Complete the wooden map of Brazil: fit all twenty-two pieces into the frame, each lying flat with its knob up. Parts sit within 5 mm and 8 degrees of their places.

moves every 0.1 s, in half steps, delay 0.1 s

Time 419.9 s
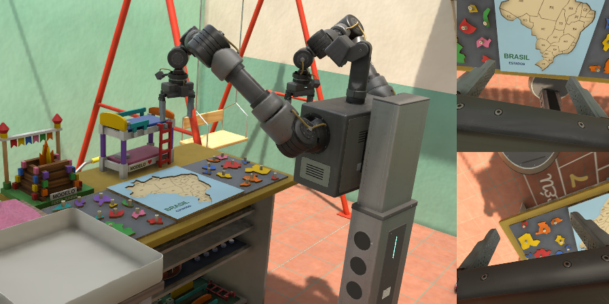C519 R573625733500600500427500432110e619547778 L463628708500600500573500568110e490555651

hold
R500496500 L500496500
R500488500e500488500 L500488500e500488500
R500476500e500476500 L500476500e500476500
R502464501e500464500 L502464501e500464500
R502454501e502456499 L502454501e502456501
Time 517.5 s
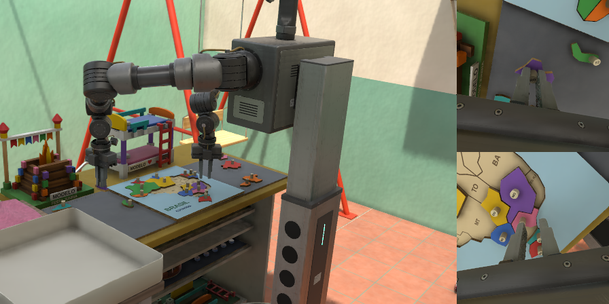C519 R493689726500600500599500515021e504595781 L403689690500600500587500451010e412585640

R557498536e522502541 L562498531501460498500
R557498536501498498500e522500541 L562498531500462500500
R559500536501498498500 L562498531500462500500
R559500536500498500500 L562500531500462500500
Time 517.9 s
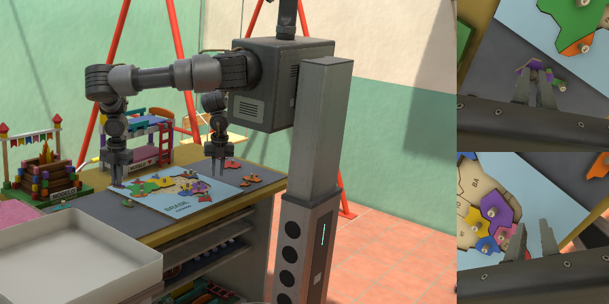C519 R505688733500600500599500516021e508596789 L416689696500600501597500477010e413588644

R559502536500498500500 L563502529501462498500
R557502536500498500500 L560502531501462498500
R557502534 L560502531500462500500e508512541
R557504536500496500500 L562504531500462500500
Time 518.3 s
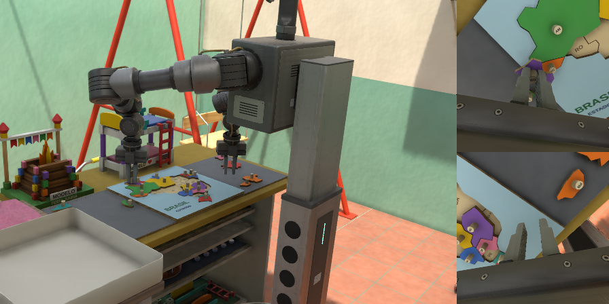C519 R516689740500600500599500517021e514597797 L428689702500600501600499504010e414592651

R557504536 L562502531500460500500
R559504536 L562504531500460500500
R551504532 L555504527500464500500
R539506525501498498500 L542506520500466500500
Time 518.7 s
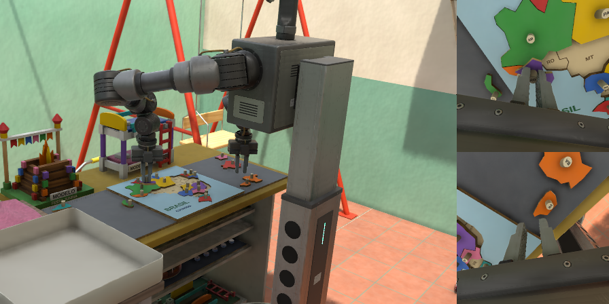C519 R528689748500600500598500519021e522600805 L440690709500600501595500530010e416596660

R525510515 L525508513500474500500
R511516507 L513516506500484500500
R503522503 L506526502
R502524501e508514502 L502532501501498498500
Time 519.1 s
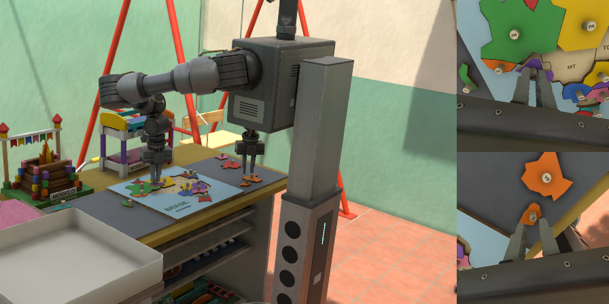C519 R532692751500600500598500520021e526603808 L445692711500600501589500545011e418599663

R502518501 L500528500
R500512500 L500520500
R498506499
L500502500
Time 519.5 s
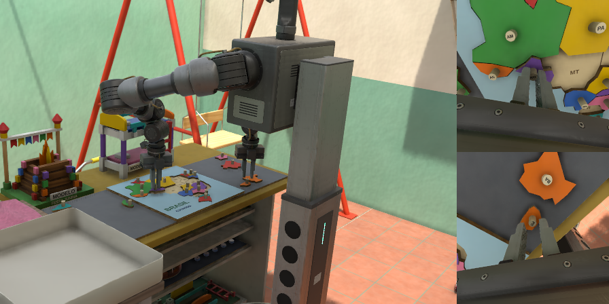C519 R532696751500600500598500520021e527604808 L445697711501600501589499545011e419602662

hold
hold
R501504498 L500500500501506502500
R501508498 L501500498503510503500
R502518501 L501502498504508501500
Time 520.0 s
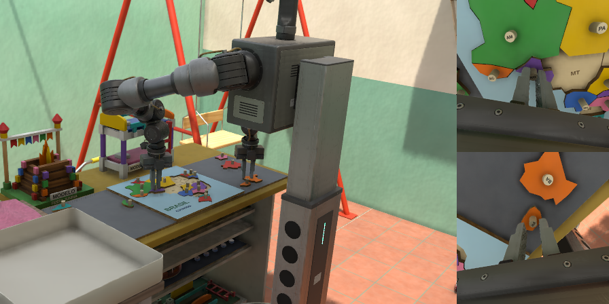C519 R532696751500600500598500520021e527605807 L445697711499600501590500543011e419602662

R502524501
R500524500 L500506500
R500520500 L500506500
L500508500
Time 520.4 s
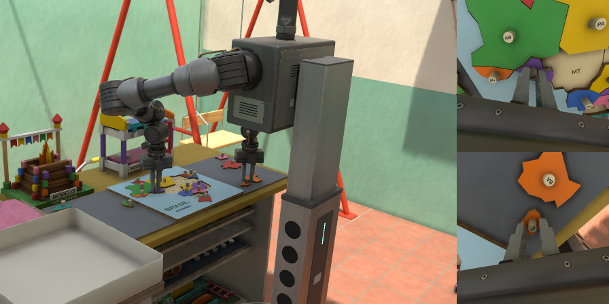C519 R532701751501600500598499520021e530609808 L445698711500600503591499541011e419603661

hold
hold
hold
R500500500500500500479 L500502500500500500510
L500500500
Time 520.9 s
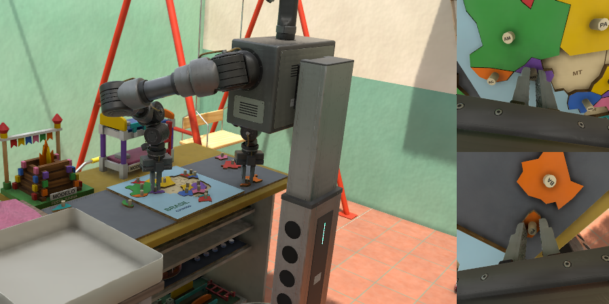C519 R533701751500600500598500520021e530609808 L445699711499600503591499541011e419603661

hold
hold
hold
hold
R500492500 L500494500
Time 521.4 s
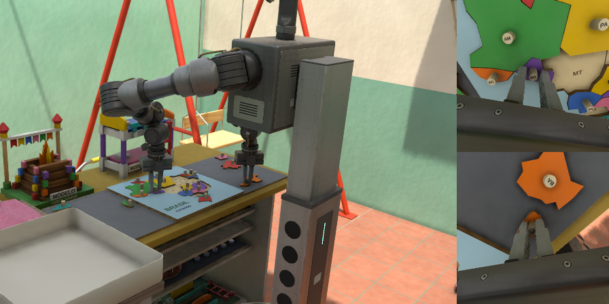C519 R533701751500600500598500520011e530609808 L445699711499600503591499541021e419603661

R500480500 L500484500
R500464500500498500500 L500474500
R500452500500496500500 L498466499e491470504
R497452497500488500500 L495464497e490470499
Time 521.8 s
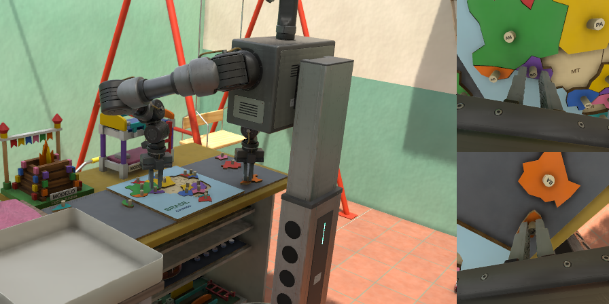C519 R532696751500600500598500520011e527604808 L445695711499600503591499541021e418600661

R493466494500476500500 L489472493
R487480488500466500500 L480482489
R481492485500460500500 L471492484500502500500
R476496481500458500500 L466496481
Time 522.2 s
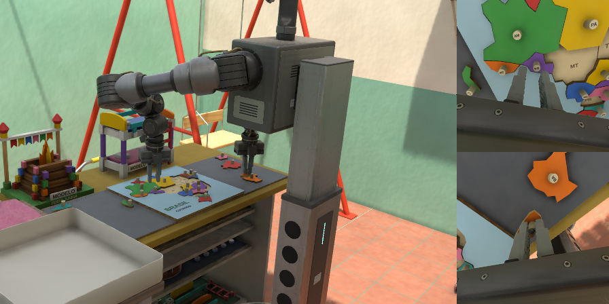C519 R531690749500600500593500538011e522600805 L442690709499600503591499541021e416596658

R477498479500460500500 L463498478
R477496479500460500500 L464496480
R478498482500460500500 L464496480
R478498482500458500500 L464496480
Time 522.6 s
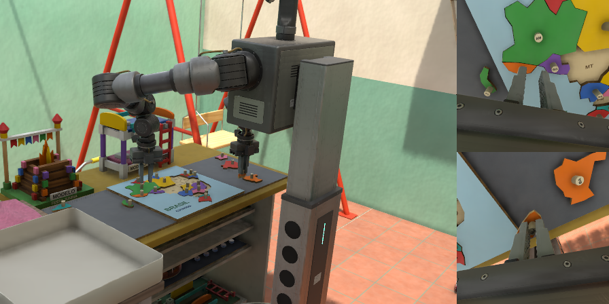C519 R526690745500600500578500562011e518599801 L435690705499600503592499540021e415595652

R476498481500458500500 L464498480
R476498481500460500500e479490478 L464498480498502499500
R476498481500460500500e479488478 L464498478
R478498482499460502500 L464498478
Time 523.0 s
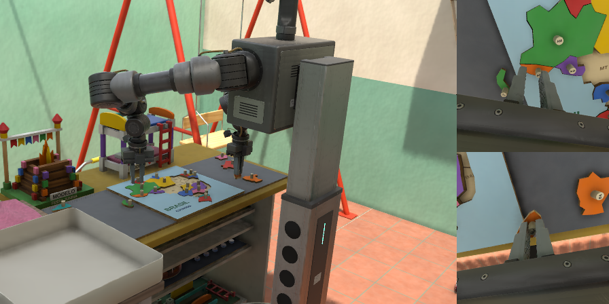C519 R521689741501600500557499582011e514598797 L428689701500600502592499539021e414593646

R477498479499460502500 L464498478
R477496479500460500500 L464498480
R476498481500460500500 L464498480
R476498481500458500500 L464498480
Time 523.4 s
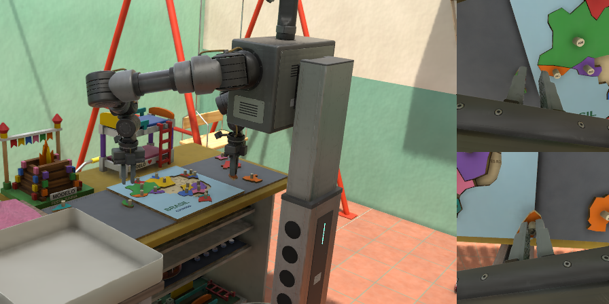C519 R516689737500600500531500595011e511597792 L420689697500600502592499539021e413592641

R478498482500458500500 L464498480499502502500
R476498481500458500500 L466498481e498488485
R476500481500460500500 L464500480e498488485
R478500482500460500500 L464498480
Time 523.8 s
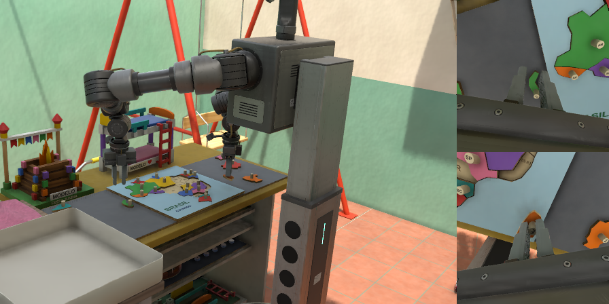C519 R511689733500600500502500600011e508595788 L413689693499600502592500538021e413590638

R478500482499460502500 L464500478
R477498479499458502500 L464500478
R476500481500460500500 L464500478
R476500481500458500500 L464500480
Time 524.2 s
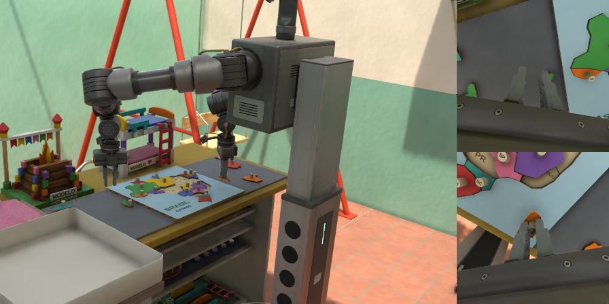C519 R507689730499600500474500596011e505594784 L406689688499600502592500539021e413589634

R476500481500460500500 L464500480
R477500479500460500500 L464500480498502499500
R476500481500458500500 L464500478
R476500481500458500500e486488476 L464500480
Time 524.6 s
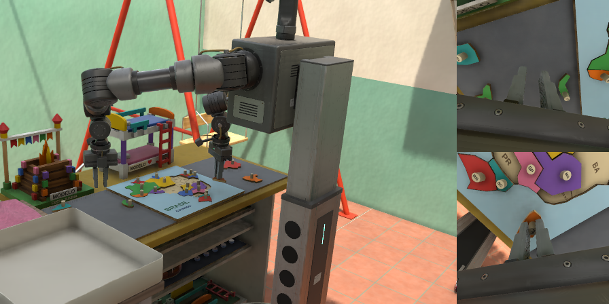C519 R502689726500600500447500585011e502593779 L398689684500600501593500538021e413588633

R478500482500460500500e486486476 L464500480
R478502482500460500500e486488474 L464500480
R478502482500458500500 L464502480
R476500481500458500500 L464502480
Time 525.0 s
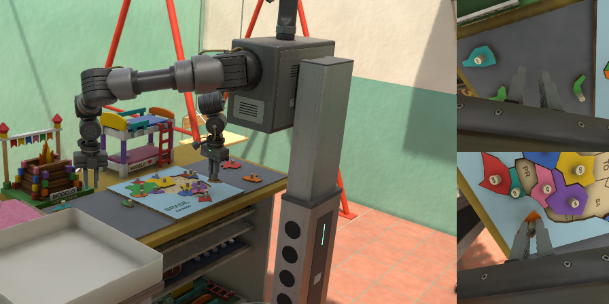C519 R497689722500600501425500566011e500591774 L391689680500600501593500538021e413588632

R476500481499460502500 L464502480
R476502481499460502500e498514485 L464502478
R477502479500460500500e498518483 L466502479
R476502481500458500500 L466500481500502500500
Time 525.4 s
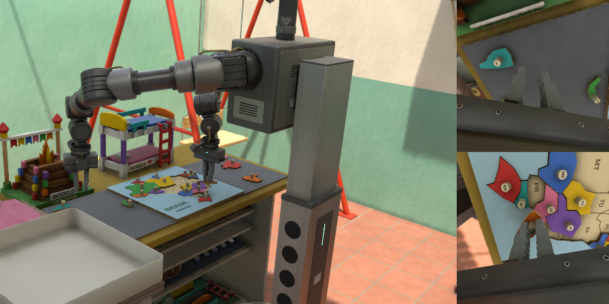C519 R492689718499600500409499542011e498592770 L384690676500600501593500538021e413588631

R476502481500458500500 L464500480
R478502482500460500500e494502478 L464502480
R477502479500460500500e498514483 L464502480
R480502482500460500500e498512483 L467502483
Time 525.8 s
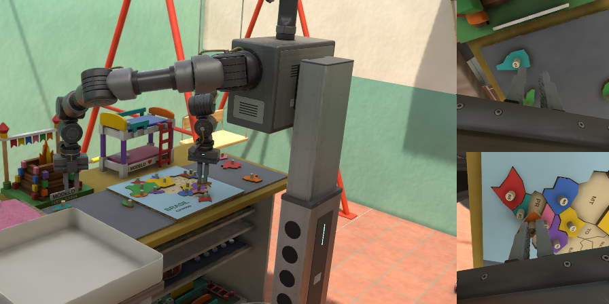C519 R488690714500600500401500514011e497592766 L376690671500600501593499537021e413589633

R485502488500464500500 L476502487498502501500
R491508494499472502500 L486508490
R495516497499484502500e503516497 L493516496
R499524498e508534500 L499520498
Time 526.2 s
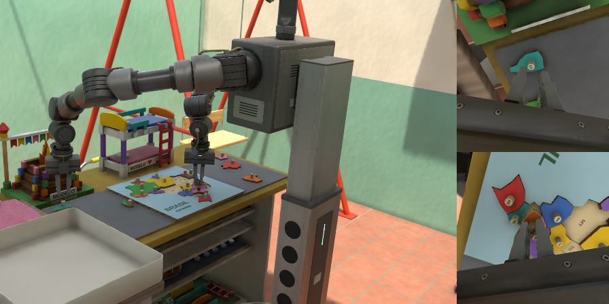C519 R485691712499600500400499491011e497594764 L372691669500600500593500536021e413590636

R500532500500498500500e511540499 L500522500
R501528502e509530498 L500518500
R502518501 L499512502
R500508500 L502508501
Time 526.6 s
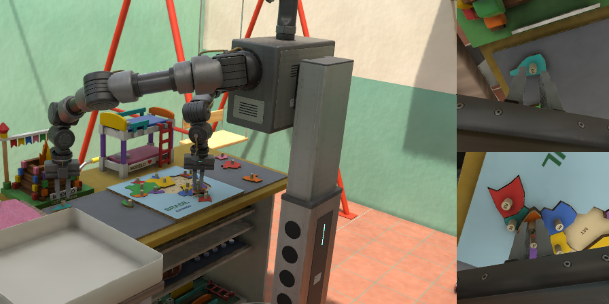C519 R484696711499600500401499490011e499600763 L372695669499600500593500536021e413592637

R500504500
hold
hold
hold
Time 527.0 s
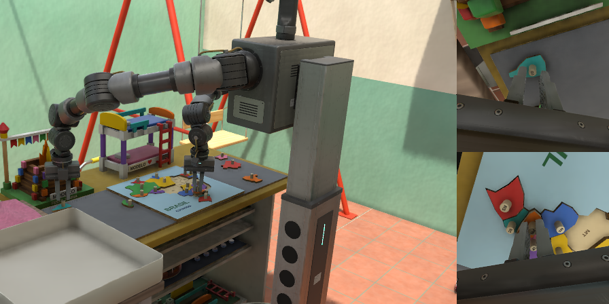C519 R484697711499600500401499490011e499600763 L372696669499600500593500536021e413593637

R500500500 L500502500
R500504500 L500508500
R502510501 L500518500
R502514501 L500524500
R500512500 L500524500
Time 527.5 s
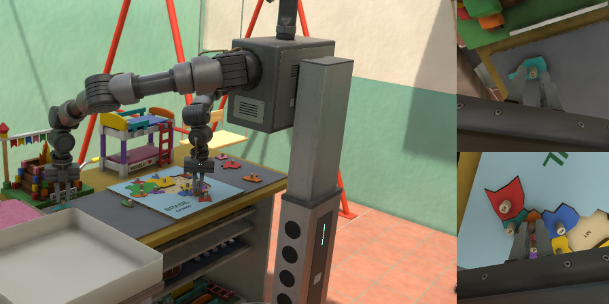C519 R485699711499600500401499490011e499601763 L372699669499600500593500536021e414595639

R500510500 L502518501
L500510500
L500502500
hold
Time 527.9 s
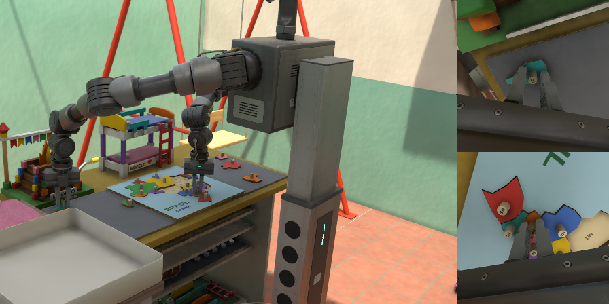C519 R484700711499600500401499490011e499602763 L372702669499600500593500536021e415597640

hold
hold
R500500500500500500510 L500500500500500500479
hold
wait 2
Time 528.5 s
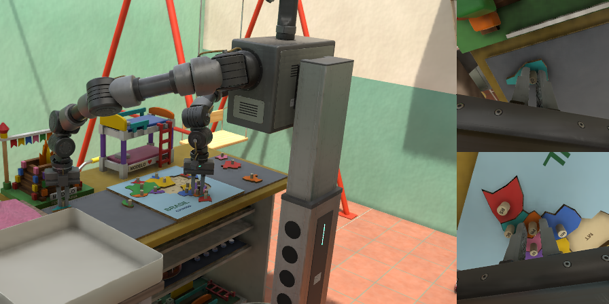C519 R484700711499600500401499490021e499602763 L372702669499600500593500536010e415597640

R500492500 L500492500
R500482500 L500478500
R502468501 L502462501
R504458501 L505450503500502500500e492460477
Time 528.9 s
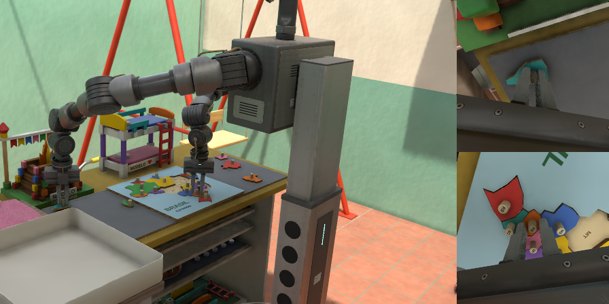C519 R484697711499600500401499490021e499600763 L372698669499600500593501536010e414594638

R508458508 L514452510500512500500e491460481
R516468517500502500500 L528464520500524500500e494466484
R526480528 L549480534501532498500e497476489
R537490539 L568488549501536498500
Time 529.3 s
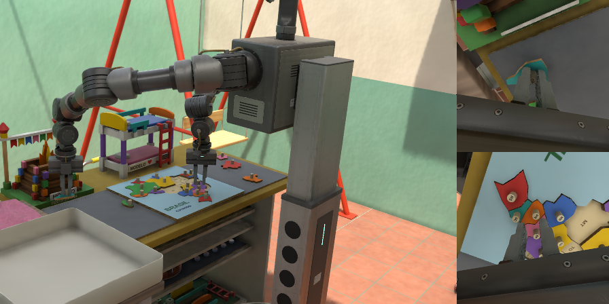C519 R487690714499600500400499490021e499596768 L377690673499600501597501523010e413587634

R545496547501502498500 L582494559500538500500
R549496550 L585494562500540500500
R549496550 L585496562500540500500
R549496548500502500500 L585496562501538498500
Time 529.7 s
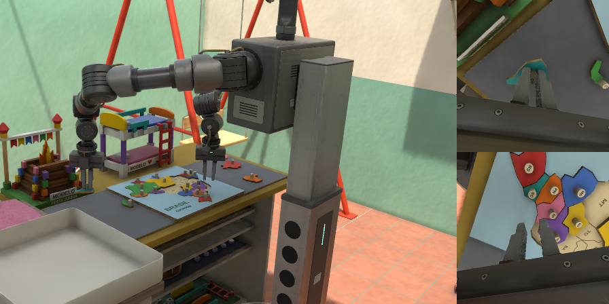C519 R497689724500600500400500491021e502595779 L394689685499600501600501495010e412586637

R547496548 L585496560501538498500e499496541
R547498548 L585496560501538498500e500492546
R549498550501502498500 L585496562500538500500
R549498548 L585498562500538500500
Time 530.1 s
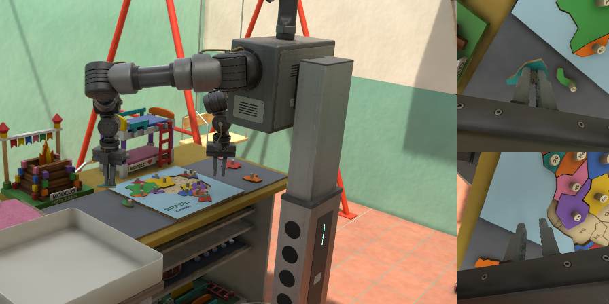C519 R506689734500600500400500493021e508595789 L411689697500600501595500469010e412585646

R549498548498502499500 L585498562500540500500
R547500548498502499500 L585500560501540498500
R549500550500502500500 L585500560501538498500
R549502550 L585500560500538500500e519504577
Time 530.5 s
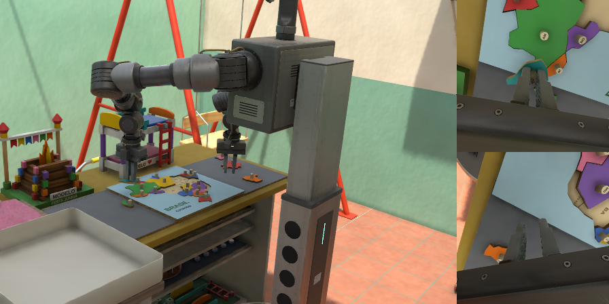C519 R516688744500600500400500494021e516595800 L428689709501600501583500444010e414587659

R547502548500502500500 L585502560500538500500e523504583
R547502548 L585502562500538500500e529502586
R547502548501502498500 L585502562500538500500e534508584
R549504548 L585502562500540500500
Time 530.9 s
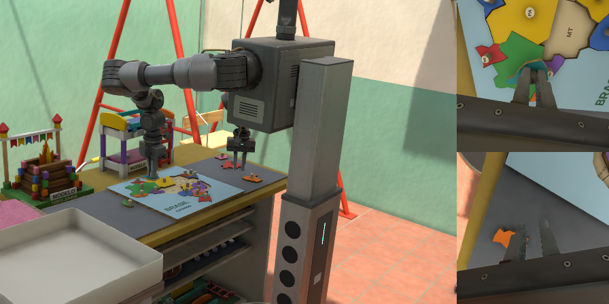C519 R525689754500600500400500495021e525595810 L445689722501600501565500424010e420588676

R549504548500502500500 L585504560500540500500
R549504548500502500500 L583504560500538500500
R542504544500502500500 L575504553500536500500
R532506534 L558504540500534500500
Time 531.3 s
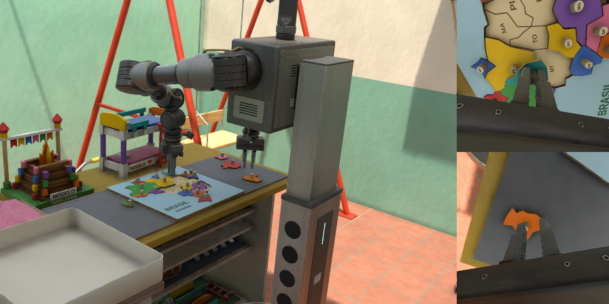C519 R535690764500600500400500496021e539596820 L462690734501600500542500409010e429590692

R520508520500502500500 L535508524500526500500
R508516508 L518516511501516498500
R503520503 L505524503
R500522500 L500532500e507516504
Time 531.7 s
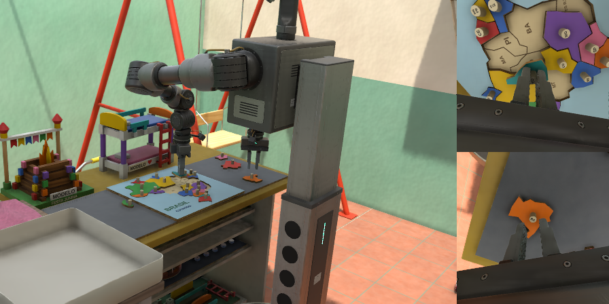C519 R538693766500600500400500497021e545598823 L467693737501600500530499404010e433593696

R500518500 L500530500
R500514500 L500520500
R500508500 L500508500
hold
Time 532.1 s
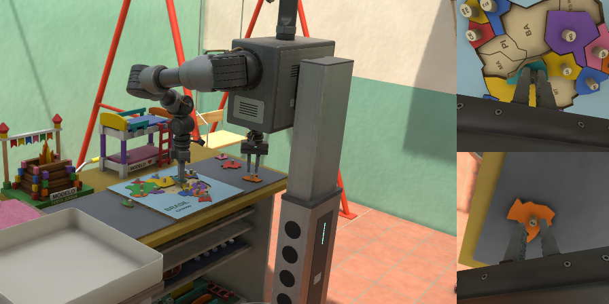C519 R538696766500600500400500497021e546601822 L467697737501600500530499405010e434595697

hold
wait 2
R500502500 L499500502
R500508500 L499502502
R500518500e499508496 L499504502
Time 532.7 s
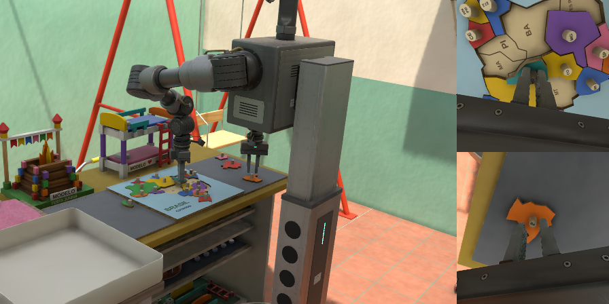C519 R538696766500600500400500497021e547601822 L466697738501600500530500405010e434595697

R500526500e503512497 L500506500
R500524500e507516496 L500510500
R502518501 L500512500
L501512498
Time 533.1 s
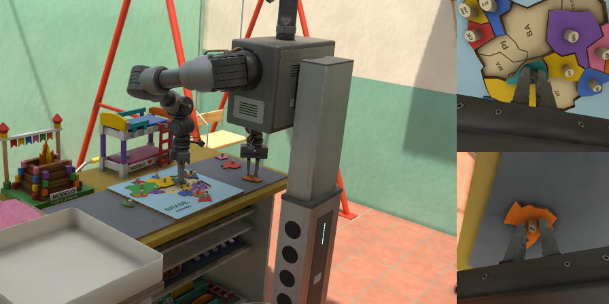C519 R538701766500600500400500497021e548604822 L466699738502600500530499405010e435596697

R500502500 L501508498
hold
hold
R500500500500500500479 L499502498500500500511
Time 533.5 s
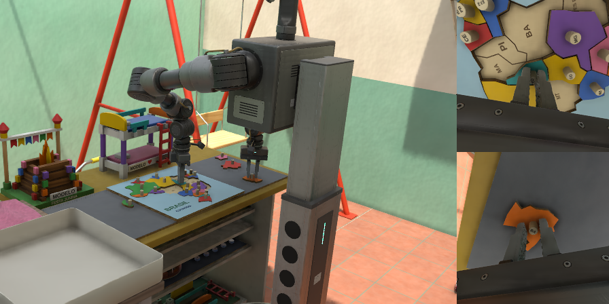C519 R538701766500600500400500497021e548604822 L467700738501600500530500405010e435597697

L500500500
hold
hold
hold
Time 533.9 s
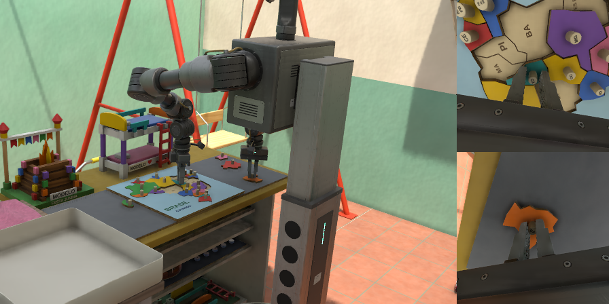C519 R538701767500600500400500497011e548604822 L467700738501600500530500405021e435597697

hold
R500498500 L500498500
R500486500 L500486500
R500472500 L500474500
R498456499500502500500 L499462498500502500500
R497450497500506500500 L498456493500506500500
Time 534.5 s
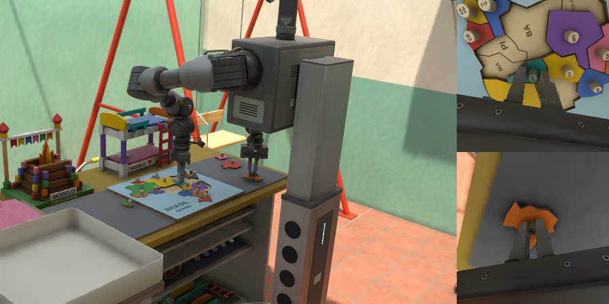C519 R538698767500600500400500497011e547601822 L466697738501600500530500405021e434594697

R487458494501516498500 L492462485500516500500
R475474491501528498500 L483476477500524500500
R460486485500536500500 L473488462500530500500
R448492484502538501500 L466492449500534500500
